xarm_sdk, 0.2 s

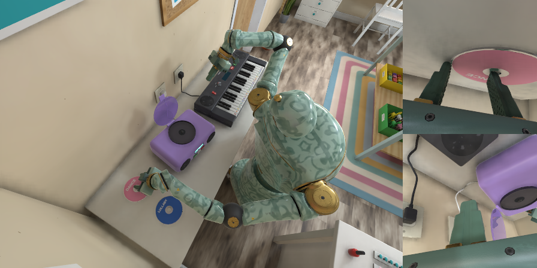R 361 -428 993, 51 14 -85, -26 96 0, 0. L 790 -65 776, 56 -39 -73, 57 82 0, 50. Camera 643 257 1640, -20 -49 -85, -96 28 6
right.set_servo_cartesian([361.1, -427.6, 992.7, -180.0, 32.1, -164.8])
right.set_gripper_position(0)
left.set_servo_cartesian([790.4, -64.9, 775.6, 180.0, 43.1, 144.9])
left.set_gripper_position(386)

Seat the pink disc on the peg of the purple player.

right.set_servo_cartesian([361.8, -427.4, 992.5, -180.0, 32.1, -164.7])
left.set_servo_cartesian([787.8, -64.7, 782.8, 179.7, 43.0, 144.9])
left.set_gripper_position(316)
